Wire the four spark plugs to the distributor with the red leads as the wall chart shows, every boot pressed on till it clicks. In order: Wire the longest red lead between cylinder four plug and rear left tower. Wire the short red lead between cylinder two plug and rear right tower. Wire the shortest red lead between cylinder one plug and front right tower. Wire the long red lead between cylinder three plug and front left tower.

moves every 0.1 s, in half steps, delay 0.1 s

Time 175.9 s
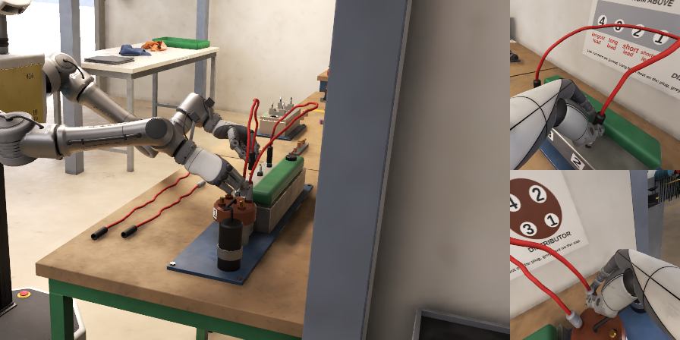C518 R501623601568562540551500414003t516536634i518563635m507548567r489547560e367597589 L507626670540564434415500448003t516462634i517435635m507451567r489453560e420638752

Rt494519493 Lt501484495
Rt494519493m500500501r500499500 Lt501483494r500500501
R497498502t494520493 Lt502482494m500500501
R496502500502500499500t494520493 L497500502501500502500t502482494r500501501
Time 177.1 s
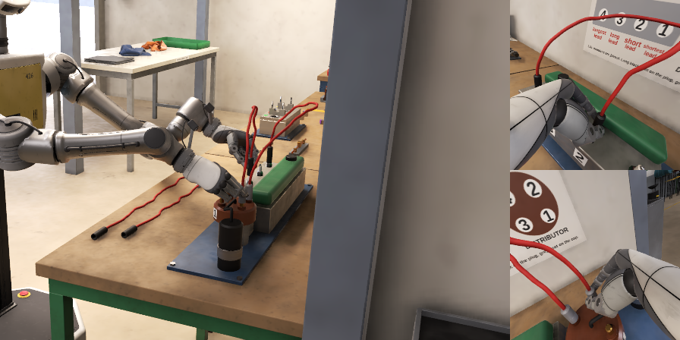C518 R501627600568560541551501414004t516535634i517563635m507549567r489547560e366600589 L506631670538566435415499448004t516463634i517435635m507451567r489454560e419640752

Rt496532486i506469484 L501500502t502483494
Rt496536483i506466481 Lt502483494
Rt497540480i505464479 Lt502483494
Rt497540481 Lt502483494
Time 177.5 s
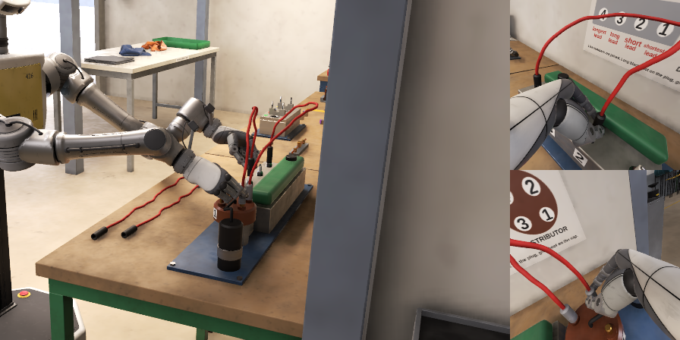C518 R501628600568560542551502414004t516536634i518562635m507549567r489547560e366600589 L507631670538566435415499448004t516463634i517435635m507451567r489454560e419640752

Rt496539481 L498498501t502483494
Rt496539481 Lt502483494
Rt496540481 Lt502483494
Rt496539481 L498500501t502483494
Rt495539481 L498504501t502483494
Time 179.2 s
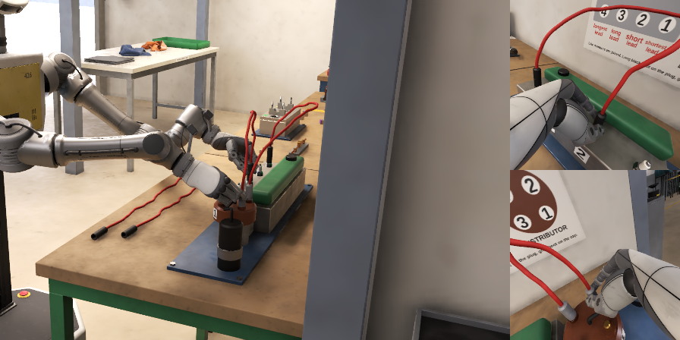C518 R500630600568560542552501414003t516537633i518563635m507549567r489547560e367603590 L506636670539565435414499448003t517462633i518436635m507451568r489454560e418642753

R498494501t505538481 L500490500t504464482
R498494501t505539481 Lt504463482
Rt505539481 Lt504463482
Rt505539481i507464480 Lt505463481
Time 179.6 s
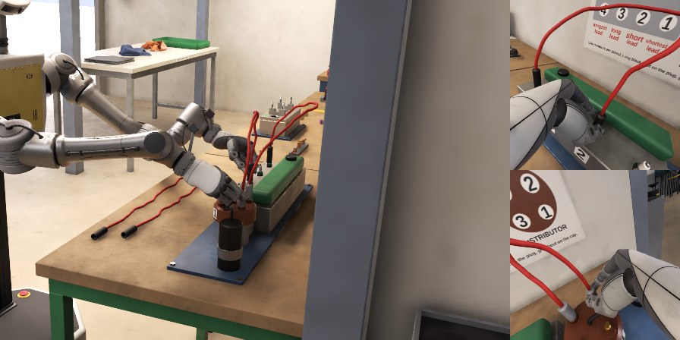C518 R501630600568561542551502414003t516536634i518563635m507549567r489547560e366602589 L507635670538566435414499448003t516463634i518436635m507451568r489454560e418642753

Rt505539481 Lt505463481
Rt502521493i503480492 Lt502480493i503519493
Rt500500499i500499500 L498494501t500500501i500501500
Rt500499500i500501500 Lt500501500i500499500
R497498502
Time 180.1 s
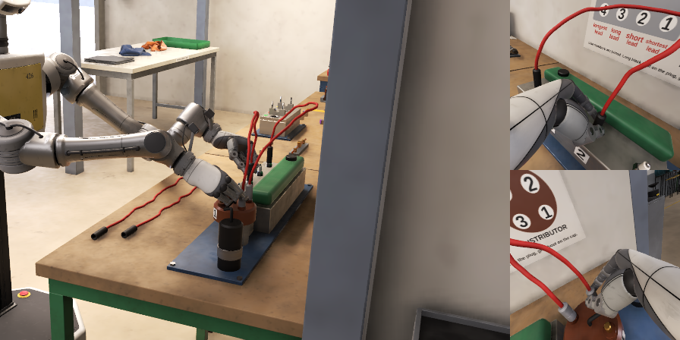C518 R501629600568561542551502414007t516534634i517564636m507549567r489547560e366602589 L507635670538566435414499448006t516465635i518434635m507451568r489454560e418642753

Rt500501500i500500499 Lt500500499i500500499
Rt500500499i500501500 Li500500499
Rt500496499i500505500m500500501 Lt500504500i500496500m500500501r500500501
Rt499493500i500510500m500500502r500498505 Lt498509500i499490501m500499504r500502505
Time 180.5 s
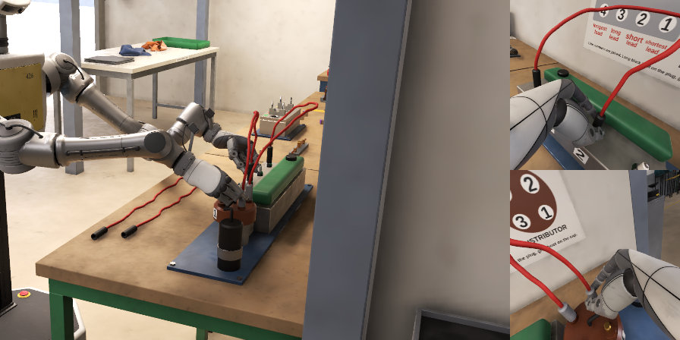C518 R501630600568561542551502414009t516532633i517567635m507549568r489547560e366602589 L507635670538566435415499448009t516466634i518432635m507451568r489454560e418642753

Ri499508500m500499504r500497507 Lm500502508r500503507
Ri499504500m500498508r500497507 Lt499504500i499496500m499502508r500502507
Rm500500506r500499506 Li499501500m499502507r500501506
Rm500501504
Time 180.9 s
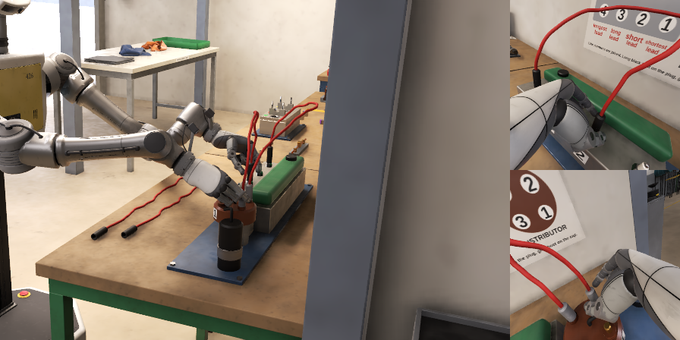C518 R501630600568561542551502414018t515526634i516575635m507547575r489543569e366602589 L507635670538566435415499448019t515474634i516424635m507453577r489457569e418642753

Rm500500502
Rm500500502r500500501 Lm500500502r500500501
R497500502m500500502 L498500501
Rm500500502
R493494500 L495496508
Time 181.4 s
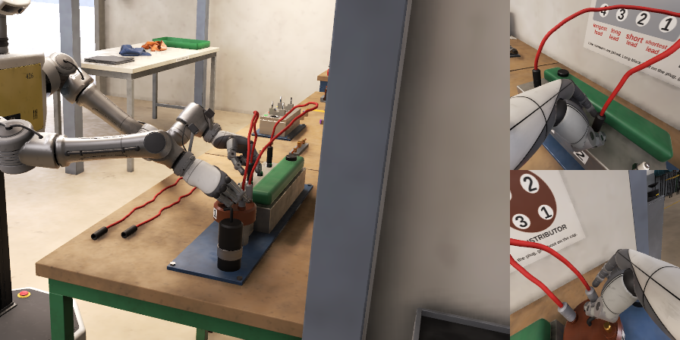C518 R501630600568561542551502414019t515526634i516575635m507548578r489543571e366602589 L507635670538566435415499448018t515474634i516425636m507454580r489457571e418642753

R485486495t500501500m500500502 L491486515
R471474487 L482470528
R456458478m499499501 L473456540
R439452477 L462448552
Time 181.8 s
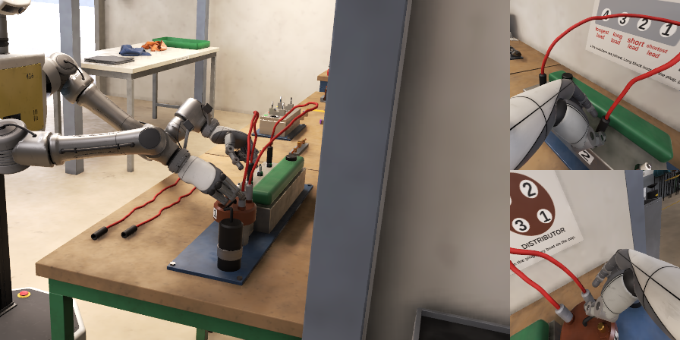C518 R495625597568561541551501414018t515527634i516575635m507547580r489543571e361600584 L503629675539566435415499448018t515474634i516425636m507454580r489457571e418642757

R423456486 L447448559e500504542
R409462498 L435452562503502498500e499504548
R400468506498498501500 L427456564509504499500e499502548
R395474513495498503500 L432462557519510500500e506490541
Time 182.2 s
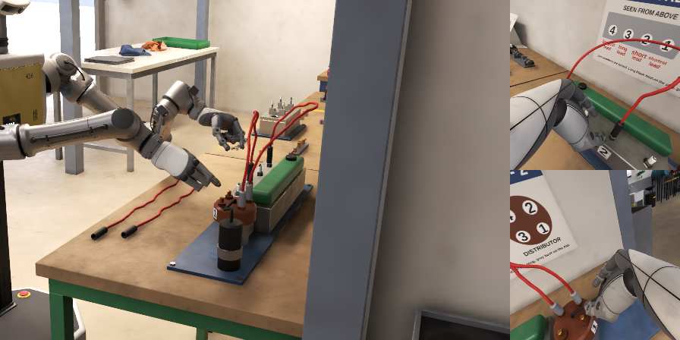C518 R476617595568561541551500414017t515527634i516574635m506547580r489543571e345596572 L490619688539567437414501449018t515474634i516425636m507454580r489457571e417644767

R397480519489494509500 L446470543530514503500e517474532
R418488523483490515500 L461476529534516505500e525460522
R449500524478488521500 L474482519535516504500
R474510526475488525500 L480484517535518504500
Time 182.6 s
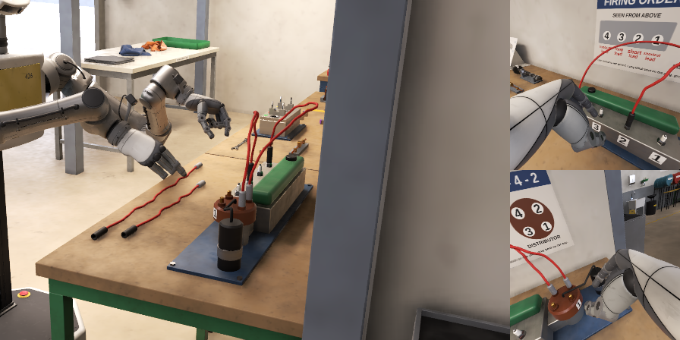C518 R459615599561571536555495417017t515527634i516574635m506547580r489543571e335590566 L481614695532581450409511460018t515474634i516425636m507454580r489457571e422637773

R488512526474488526500 L480484517534518505500
R492512526473488524500 L477482516534516505500
R494512525473486524500 L477482516535516504500
R494514525473488524500 L476484515535516504500
